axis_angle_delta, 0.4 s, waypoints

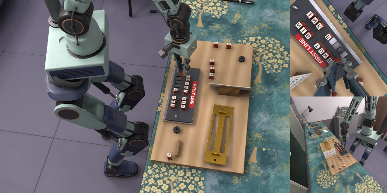R 375 -90 99, 1 0 -100, -79 62 0, 13. Camera 319 -952 1270, -6 54 -84, 99 -5 -11

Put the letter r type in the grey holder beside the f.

position: -2.7 -3.7 -1.7; rotation: -0.01 0.00 1.00 23.0; gripper: 0.8
